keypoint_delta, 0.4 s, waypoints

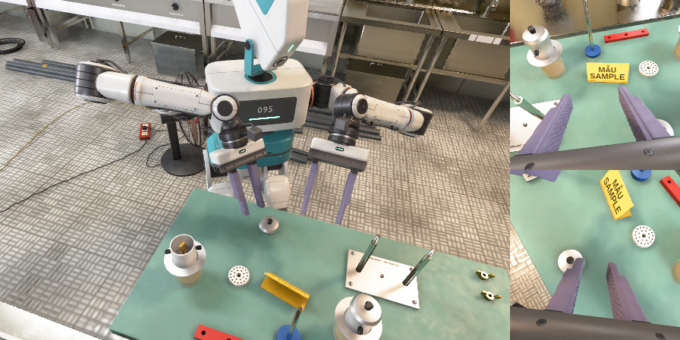R 23 606 495, 28 86 -43, -83 -1 -56, 36. L 181 551 435, -24 68 -69, -95 -1 32, 70. Base. Camera 699, 3 69 72, 100 -5 0

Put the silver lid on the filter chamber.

R513523524523489514537490497 L515508522535520493544519530 B500500500
